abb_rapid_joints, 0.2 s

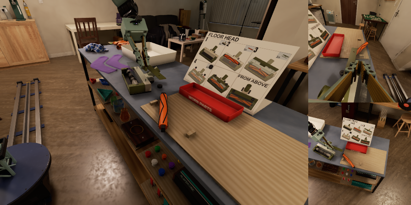R joints 6 56 89 -60 61 -45, 845 -349 145, -15 -74 -65, -99 16 5, 11. Torso joints 143. Base. Camera 486 -966 391, 47 68 -56, 83 -56 1
MoveAbsJ [6.4,55.6,88.7,-60.1,60.9,-45.0], vmax, fine, tool0;
g_MoveTo 10.7;
Set_torso [143.0];
Set_base [0.0,0.0,0.0];

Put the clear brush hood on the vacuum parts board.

MoveAbsJ [9.6,55.9,88.9,-65.0,58.1,-47.0], vmax, fine, tool0;
g_MoveTo 0.0;
